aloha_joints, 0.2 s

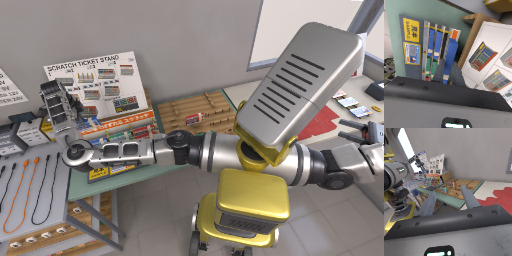R joints -10 130 -52 107 40 97 31, 291 -355 295, 30 95 0, 95 -30 0, 60. L joints 84 113 -68 71 90 -94 -100, 181 724 254, 18 11 -98, 84 51 21, 17. Torso joints 455. Base. Camera -286 97 852, 64 16 -75, 20 -98 -3
[1.460, 1.978, -1.181, 1.246, 1.564, -1.648, -1.749, 0.16, -0.170, 2.267, -0.903, 1.861, 0.691, 1.685, 0.542, 0.55, 0.455, 0.000, 0.000, 0.000]

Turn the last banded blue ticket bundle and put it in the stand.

[1.479, 1.996, -1.288, 1.264, 1.590, -1.561, -1.752, 0.00, -0.170, 2.267, -0.903, 1.860, 0.691, 1.686, 0.542, 0.55, 0.455, 0.000, 0.000, 0.000]
